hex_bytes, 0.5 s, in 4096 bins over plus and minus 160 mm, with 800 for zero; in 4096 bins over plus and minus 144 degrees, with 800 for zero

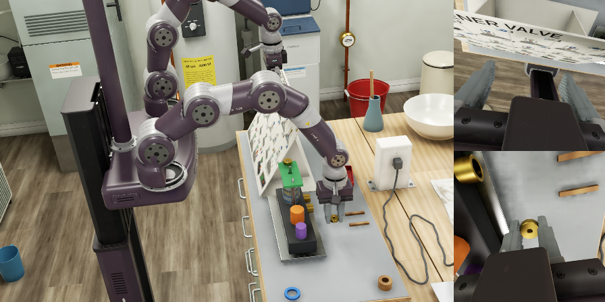R 216 1059 1254, 0 100 1, 100 0 6, 25. L 81 818 1663, 0 100 0, 7 0 -100, 94. Base. Camera 1131, -5 54 84, 100 9 0

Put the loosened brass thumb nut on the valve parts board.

7FA7F89DF800800800D10800800800800800800000800800800
